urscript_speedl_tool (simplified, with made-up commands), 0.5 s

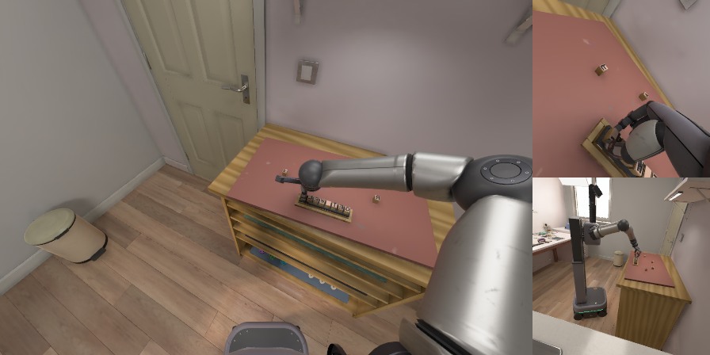R 135 526 394, -4 99 -11, 40 11 91, 7, tips 13 25 104, 14 52 105, 6 37 53, -8 36 47. Base. Head 0 48. Camera 1434, 0 74 67, 100 0 0

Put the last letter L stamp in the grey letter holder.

speedl(in_tool([-0.001, -0.003, 0.001, -0.11, 0.00, 0.01]), a=5)
rq_move(255)
set_thumb([0.000, -0.007, 0.002])
set_index([-0.002, 0.006, 0.002])
set_middle([0.000, 0.000, 0.000])
set_ring([0.000, 0.000, 0.000])
set_base([0.000, 0.000, 0.000])
set_head([0.00, 0.00])
